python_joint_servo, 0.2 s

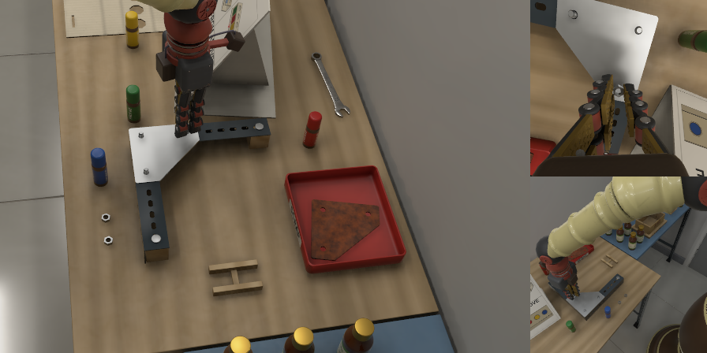R joints -53 32 25 74 0 49 -165, 430 539 85, 0 -1 -100, -62 78 -1, 12. Torso joints 199. Camera 634 -288 1079, -4 60 -80, 97 20 11
arm.servo_j([-0.933, 0.550, 0.445, 1.295, -0.005, 0.850, -2.877])
arm.gripper.move(0.012)
torso.move(0.199)

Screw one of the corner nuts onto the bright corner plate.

arm.servo_j([-0.938, 0.565, 0.445, 1.280, -0.001, 0.834, -2.927])
arm.gripper.move(0.000)
